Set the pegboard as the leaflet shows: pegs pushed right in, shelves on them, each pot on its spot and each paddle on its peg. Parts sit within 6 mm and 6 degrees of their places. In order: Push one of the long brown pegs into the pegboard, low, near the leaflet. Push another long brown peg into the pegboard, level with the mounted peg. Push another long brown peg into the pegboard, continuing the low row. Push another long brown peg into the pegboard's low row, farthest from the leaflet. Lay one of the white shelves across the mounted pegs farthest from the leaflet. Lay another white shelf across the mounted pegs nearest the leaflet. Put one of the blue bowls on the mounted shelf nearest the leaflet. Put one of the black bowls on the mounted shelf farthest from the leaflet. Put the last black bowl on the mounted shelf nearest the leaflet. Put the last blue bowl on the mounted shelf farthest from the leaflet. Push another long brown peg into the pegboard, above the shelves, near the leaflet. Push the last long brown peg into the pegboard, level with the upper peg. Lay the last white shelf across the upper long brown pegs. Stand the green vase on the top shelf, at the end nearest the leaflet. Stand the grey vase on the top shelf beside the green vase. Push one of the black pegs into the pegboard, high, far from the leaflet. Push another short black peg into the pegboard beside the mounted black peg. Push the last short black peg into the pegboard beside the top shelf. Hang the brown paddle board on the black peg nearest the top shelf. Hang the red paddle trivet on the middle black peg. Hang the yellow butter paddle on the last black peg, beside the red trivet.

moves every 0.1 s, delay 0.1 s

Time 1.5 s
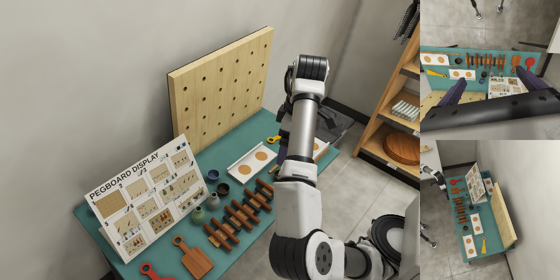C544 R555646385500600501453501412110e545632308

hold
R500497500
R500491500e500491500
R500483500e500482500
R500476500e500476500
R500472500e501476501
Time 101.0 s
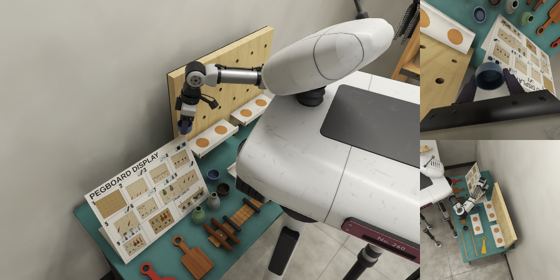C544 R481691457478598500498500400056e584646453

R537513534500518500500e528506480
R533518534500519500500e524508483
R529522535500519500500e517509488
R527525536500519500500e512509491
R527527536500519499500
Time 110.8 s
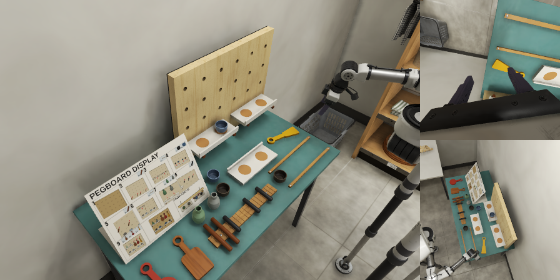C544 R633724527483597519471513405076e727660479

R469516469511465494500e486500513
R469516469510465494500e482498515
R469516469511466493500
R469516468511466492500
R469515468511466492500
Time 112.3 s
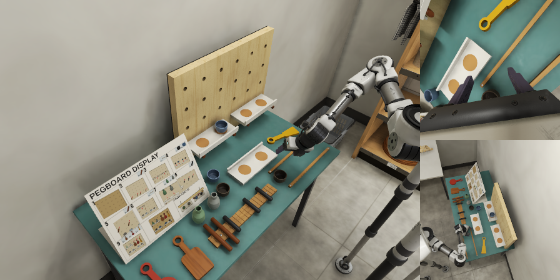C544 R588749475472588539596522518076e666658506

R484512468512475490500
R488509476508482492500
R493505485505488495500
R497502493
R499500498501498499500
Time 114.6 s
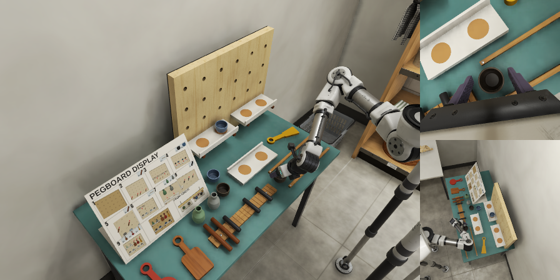C544 R581762459477585548590500543076e633669502

R500508499
hold
R500501500
R500500500500500500460
R500500500500500500460
R500500500500500500460
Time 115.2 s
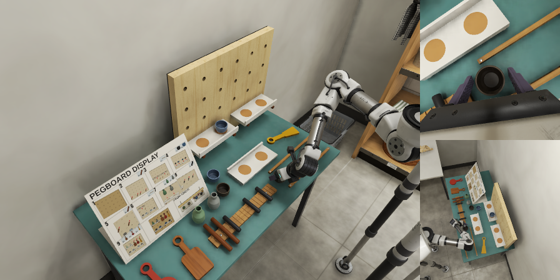C544 R581766459477585548590500543076e632672501

hold
R500500500500500500460
R500500500500500500460
R500500500500500500490
R500500500500500500490
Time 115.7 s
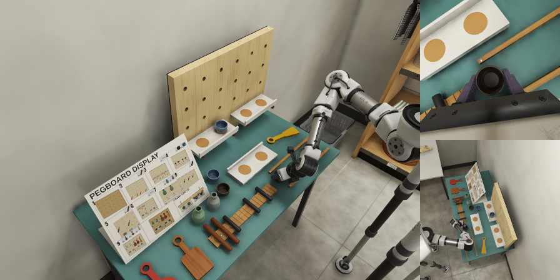C544 R581766459477585548590500543055e632672501

R500500500500500500490
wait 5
R500496500
R500491501
R500484505
R499479511500499500500
R497476522500497500500e522469506
R497475534500496499500e531462506
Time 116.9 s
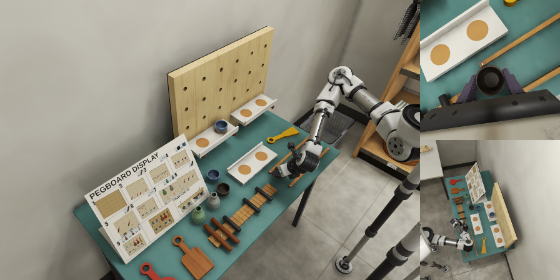C544 R581760461477585547590500543055e635666502

R496475543500496500500e537461504
R495478548500496500500e540464502
R494477550500495500500e539465499
R495477550500494500500e543477499
R495477550500495500500e542487499
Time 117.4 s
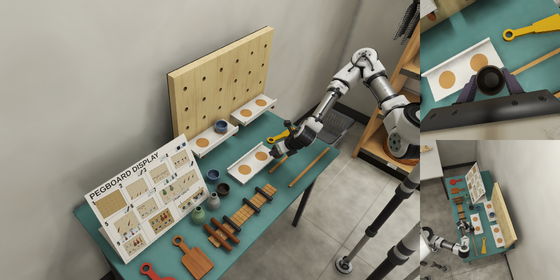C544 R578748483474585545586500550055e653648504

R495477551500495500500e536490497
R494477551500495500500e534497498
R495477550501495500500e528497497
R495478550501495500500e521494496
R494477550500495500500e519501498
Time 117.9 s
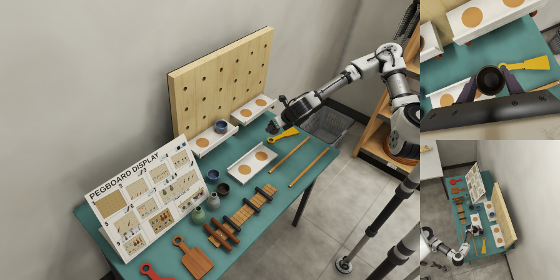C544 R575736509470585542581500558055e672643503

R494477550500495501500e516504499
R496479550500495500500e509501499
R495482550500495500500e503498499
R494487549500495500500
R494498549501495500500
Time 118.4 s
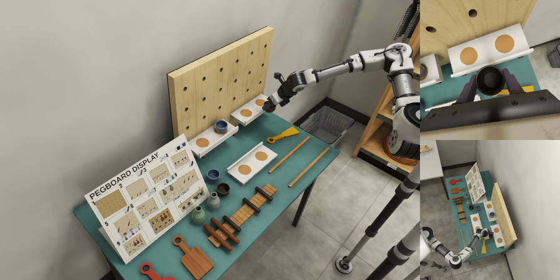C544 R573725535466585539576500565055e677643502

R494507548501495500500
R494513542500496501500
R493515532500497501500
R494513520
R495509510
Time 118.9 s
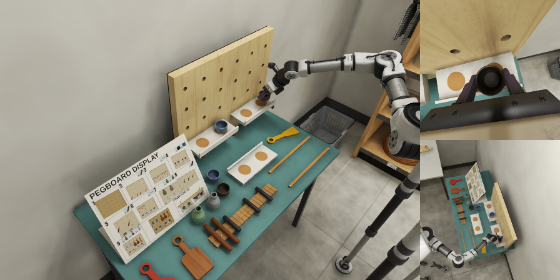C544 R569728558462585536571501571055e673653505

Re494500501
R500501501
hold
hold
R499502499
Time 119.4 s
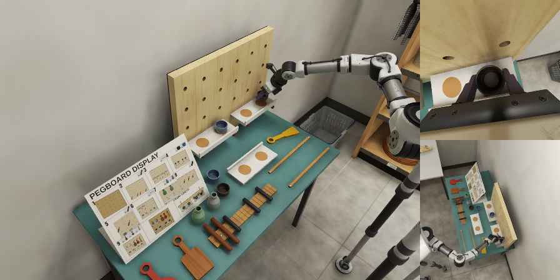C544 R568730561462585537570501571055e671654505

R499503499501500500500
R499506500502500501500
R499508500502500502500
R499509500
R499509500501500501500
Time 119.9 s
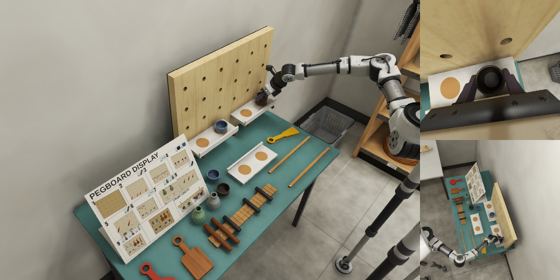C544 R568733561461584538570500571055e671655505

R500508500
R501506500
R501504500
hold
R500502500
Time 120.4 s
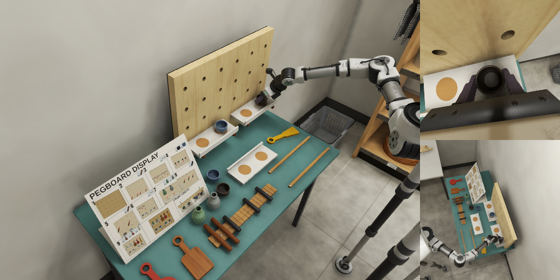C544 R567736561460583539570500571055e671658506

hold
hold
R500500500500500500500
hold
hold
hold
R500501500500500500521
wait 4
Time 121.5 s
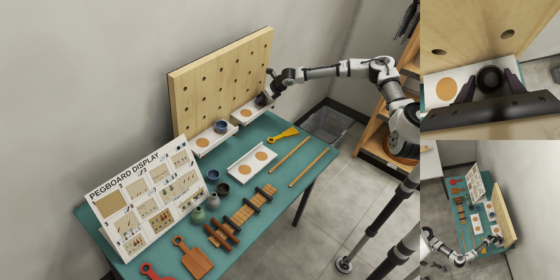C544 R568736560460583539570500571069e671658506

hold
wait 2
R501497499
R502492498
R504484496
R505479493500499499500
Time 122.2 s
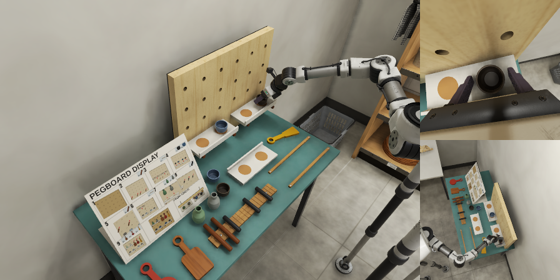C544 R568734560460583539570500571076e672657506

R505477485500498499500
R503480475499495499500
R502487462498492498500e512484495
R499494452498490498500e510484495
R495501447499488498500e507488496
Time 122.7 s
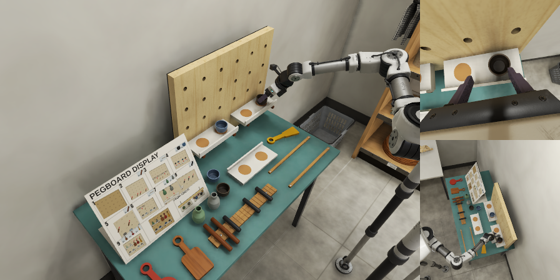C544 R570725547459584535564500577076e678649503

R489506446499487499500e500496499
R482511448499487499500e492502502
R477514449499488499500e484505504
R474515450499487500500e479509505
R472515451499487500500e477510505
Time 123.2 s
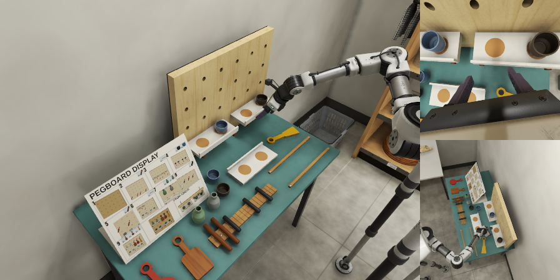C544 R562729520454585524546500589076e676647503

R472515451500487500500e473510504
R472515451500488500500
R473515451500488500500
R473516451500487500500
R472516451500487500500
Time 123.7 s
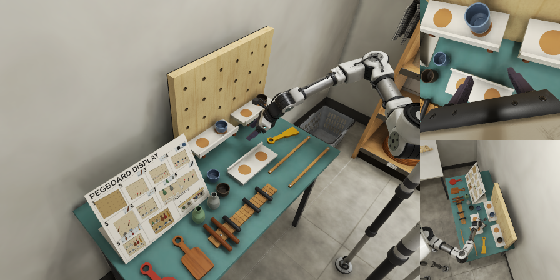C544 R548737494449585513524500597076e662653505

R472515451499487500500
R473514451499487501500e463513496
R473515451500488501500
R473515451500488500500
R473516451500487500500
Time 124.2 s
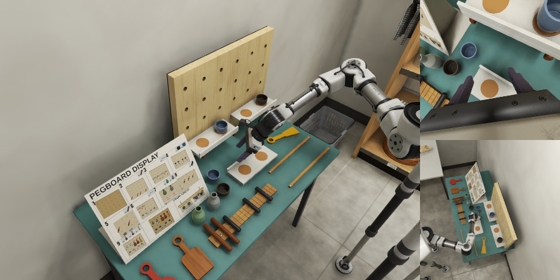C544 R534745468448585501501500600076e643660504

R473514451500487500500
R473514451500487500500
R475513454500488500500
R478513460499490501500
R485509471499493501500
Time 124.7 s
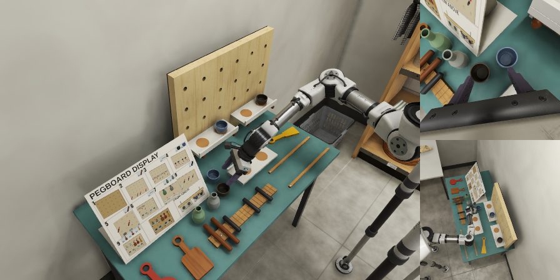C544 R520753444449585489479500598076e623668497

R491505482500495500500
R495502492
R498501497
R500500500
hold
hold
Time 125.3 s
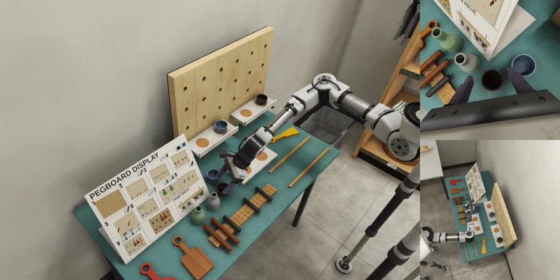C544 R517755437450585486473500596076e616671493

hold
R500503500
R500508500e500503500
R500515500500500501500e499508499
R501520500e498512498
R500520499
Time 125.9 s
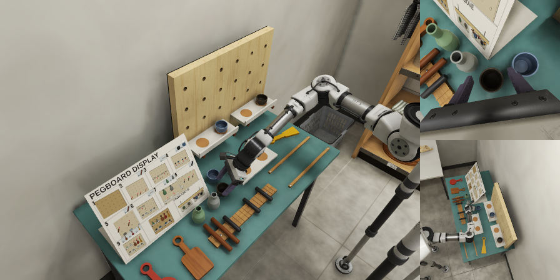C544 R517759437449585486473500596076e615672493

R500518500
R500513500
R500507500
hold
R500501500
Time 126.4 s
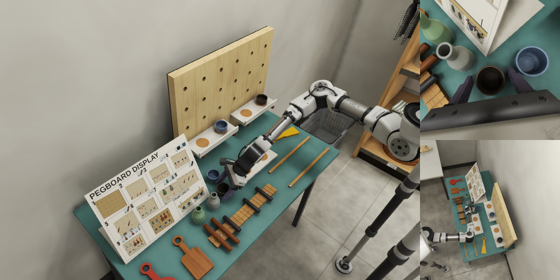C544 R517766437449585486473500596076e615677492

R500500500500501500460
R500500500500501500460
R500500500499500500460
hold
R500500500500500500460
R500500500500500500490
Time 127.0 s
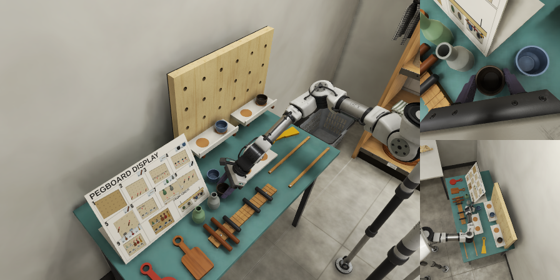C544 R517766437449585485473501596057e615678492

R500500500500500500490
R500500500500500500490
R500500500
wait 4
R500496500
R500491501
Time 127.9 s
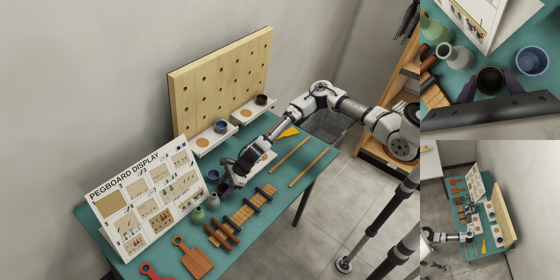C544 R517766437449585485473501596057e615678492

R499480503500503500500
R497471507500506500500
R494461513500512500500
R491455520500518499500
R489452526501523499500
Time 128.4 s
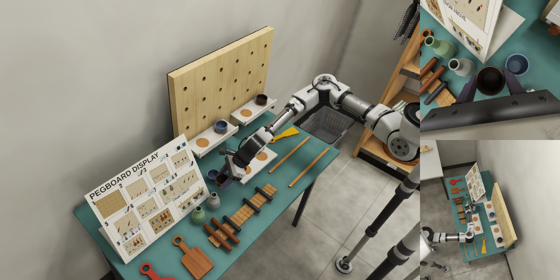C544 R515752441448585492486501599057e616671494

R487454530501525500500
R484458535500525500500e494477495
R482463540500525500500e493479494
R481468544500526500500e492483493
R481474546501526500500
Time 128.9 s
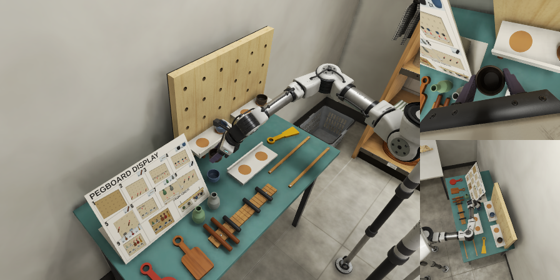C544 R507730459450585515530500595057e615660492

R480485546501525500500
R480495545501524500500
R482508540500520500500
R485515532500515501500
R489516520501509501500
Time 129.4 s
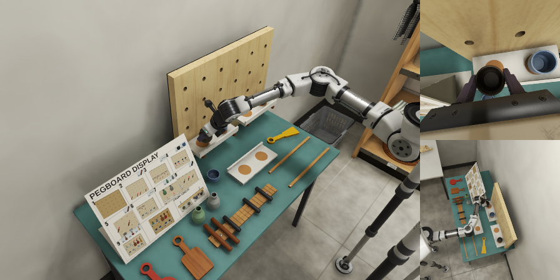C544 R497727481461586534566500575057e607659487

R493510511501504500500
R497505504
hold
hold
hold
R500502500500500501500e500497500
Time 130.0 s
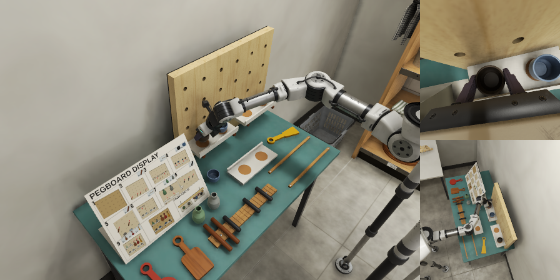C544 R494731486463585537570499571057e603663484

R500503500501500502500
R499506500501500502500
R499508500501500502500
R499510501501500502500
R500509501502500502500
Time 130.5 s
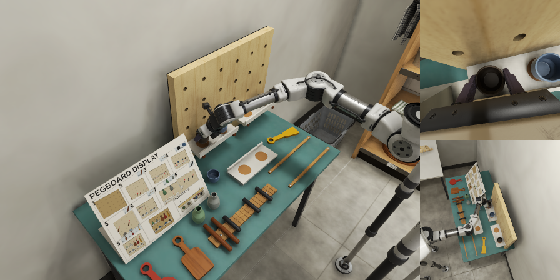C544 R494733485461584538570501571057e603663485

R500508500
R500506499
R500504500
R500502500
hold
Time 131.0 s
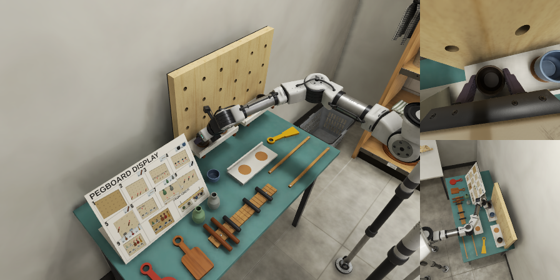C544 R494736486459582539570501571057e603665485

hold
R500502500500500500519
hold
hold
hold
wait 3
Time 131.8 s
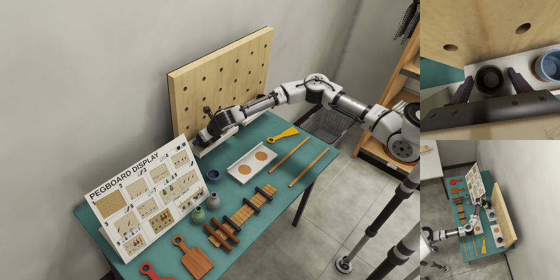C544 R494737486459582539570500571076e603666485

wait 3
R501497499
R502492498
R503485497
R506479495
R511478489499500499500
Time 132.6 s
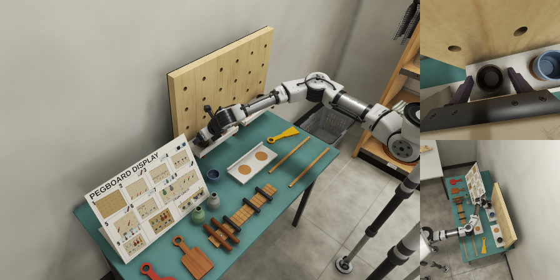C544 R495734485459582539570501571076e604664485

R516481483498500498500e507482504
R519492475498500497500
R519504469498500497500
R515519464
R511528463
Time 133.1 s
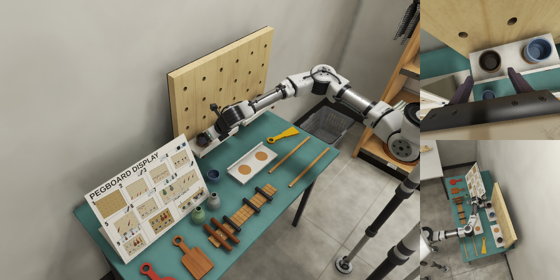C544 R503727475462585537570500571076e607658487

R507536465
R505540471e488519491
R503542481e488521491
R501539490e492521493
R500529496e496516496
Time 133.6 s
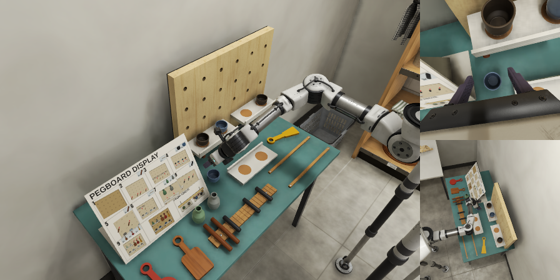C544 R507746459462585537570500571076e602667483

R501519499e498510498
R500507500
R500503499
hold
hold
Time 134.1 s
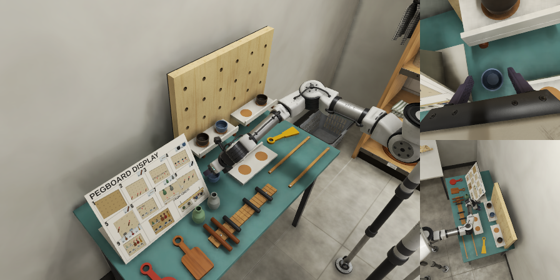C544 R507754458462585537570500571076e601671482

R500504500
R500509500
R500516500
R500521500
R501522500
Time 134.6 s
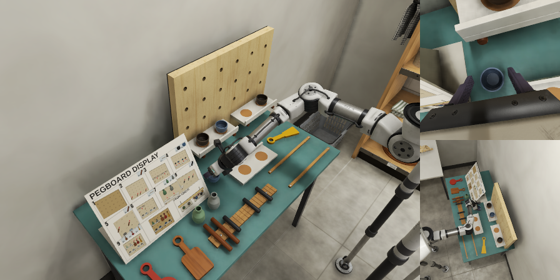C544 R507759458462585537570500571076e600673482

R501520500
R500513501500500500500
R500508500
hold
hold
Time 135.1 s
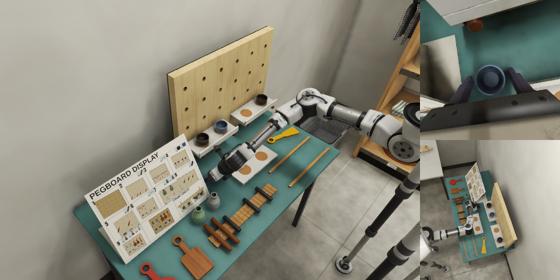C544 R507767458463585537570500571076e600679480

R500500501500500500460
R500500501500500500460
R500500500500500500460
hold
R500500500500500500460
R500500500500500500460
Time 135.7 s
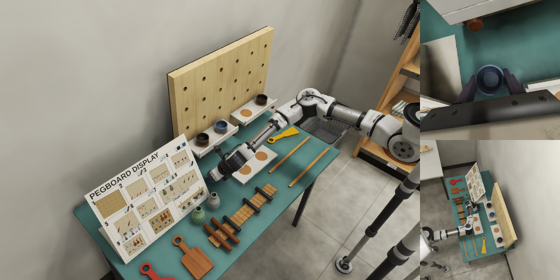C544 R507767458463585537570500571056e600679480

R500500500500500500490
R500500500500500500490
R500500500500500500490
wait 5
R500496500
R500491500
R503482502
R507474504e506481508
R513466507
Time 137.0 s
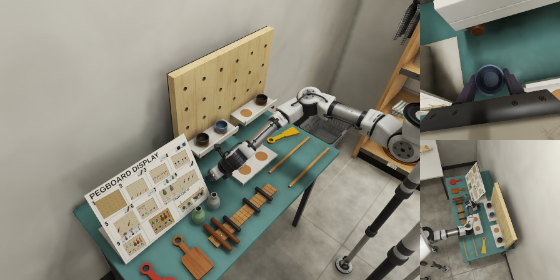C544 R507763458462585537570500572056e600677481

R519461510
R525460515
R528459518
R529463524e534471521
R528469529e534473518
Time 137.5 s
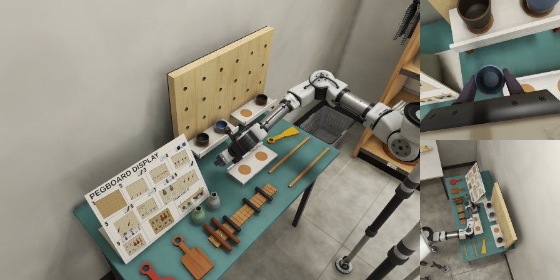C544 R518744464462585537570500571056e611664491

R527477537
R526482542
R526484546
R525484546
R525485547e541487510
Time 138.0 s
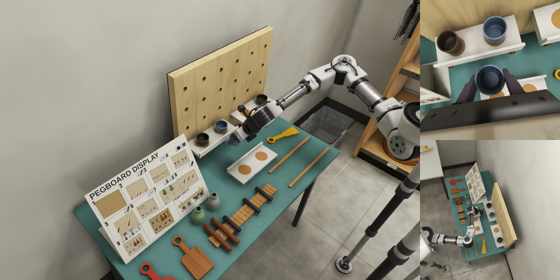C544 R532731483462585536570500571056e632653500

R525486547e539486507
R525486547
R524488547
R520493548
R514499549e521501502
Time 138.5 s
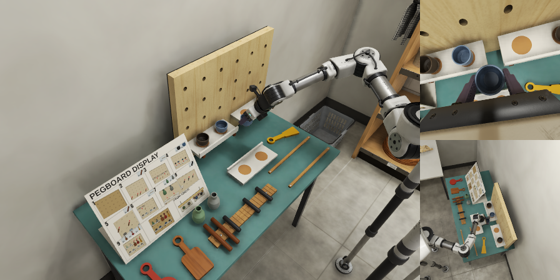C544 R544724508462585536570500571056e652648504

R509506550
R505511549
R501514542
R498514533
R497511520
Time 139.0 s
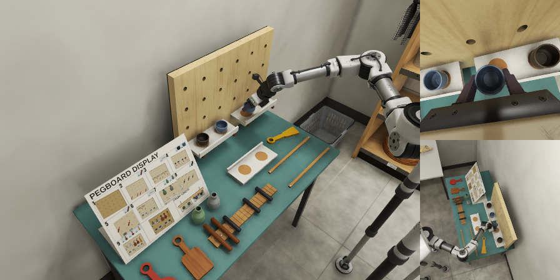C544 R549727533462585536570501571056e658653505

R497507510
R498503503
R499501501
hold
hold
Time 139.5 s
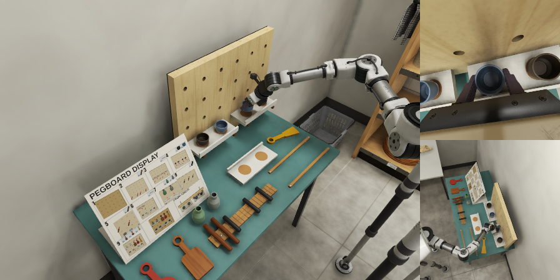C544 R547731539462585537570500571056e657656506

R500501500
R499503500
R499506501
R498508501e496502500
R499510501e496502500
R499509501
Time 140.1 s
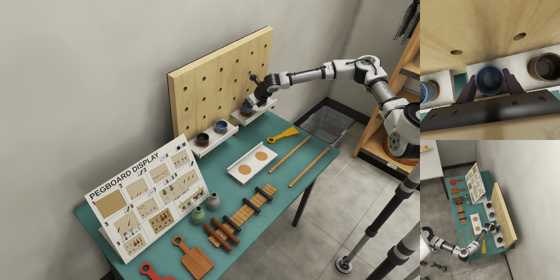C544 R547733539462585536570501571056e656658506

R500508501
R500506500
R501504500
R500502500
hold
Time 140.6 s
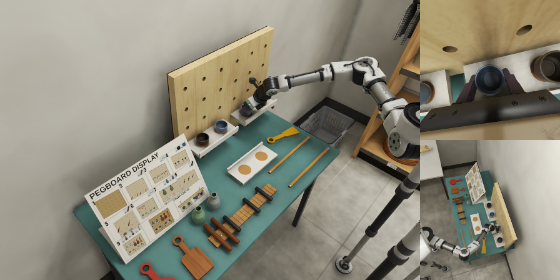C544 R547737539462585537570500571056e655659506

hold
R500501500500500500520
hold
hold
R500501500
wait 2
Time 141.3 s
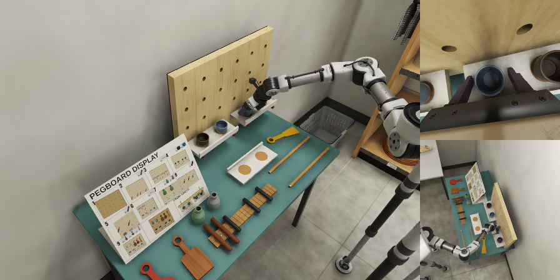C544 R547737539462585537570500571076e655659506

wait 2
R501496499
R502492498
R504484496
R505478493
R504478486
R502484477
